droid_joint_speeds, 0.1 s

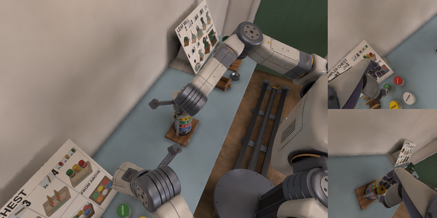R joints 111 -12 -96 75 -93 113 -46, 502 103 1062, 0 0 -100, 58 -82 0, 27, tips 15 26 124, 21 68 125, 3 69 125, -12 66 122, -28 68 110. L joints 104 86 -85 115 82 -74 28, 490 404 1067, 0 0 -100, -100 5 0, 41, tips 15 -19 124, 21 -74 125, 4 -75 125, -13 -75 122, -28 -77 110. Torso joints 655. Base. Camera 311 505 1657, 33 -52 -79, -87 -50 -3

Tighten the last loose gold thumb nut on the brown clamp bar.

[0.07, 0.52, 0.06, 0.95, -0.55, -0.84, -1.32, 0.70, 0.000, 0.000, 0.000, 0.000, 0.012, -0.001, 0.000, 0.000, 0.000, 0.000, 0.049, 0.000, 0.000, 0.057, 0.000, 0.00, 0.00, 0.00, -0.01, 0.00, 0.00, 0.00, 0.58, 0.000, 0.000, 0.000, 0.000, 0.000, 0.000, 0.000, 0.000, 0.000, 0.000, 0.000, 0.000, 0.000, 0.000, 0.000, 0.000, 0.000, 0.000, 0.00]
